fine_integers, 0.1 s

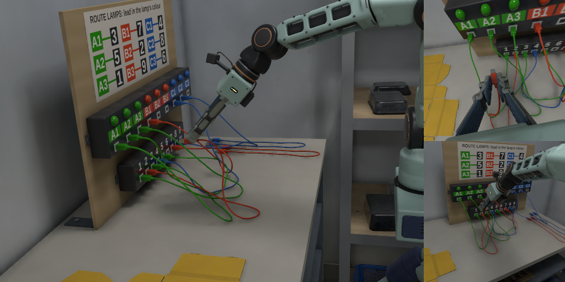R 569 180 209, 65 16 -74, 25 -97 0, 14. Base. Camera 145 1249 570, 32 -89 -32, -95 -31 -7
56862,18049,20900,-28299,-3560,-10940,1399,0,0,0

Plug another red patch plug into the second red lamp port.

56361,12714,21113,-28529,-3046,-10949,0,3,1,0
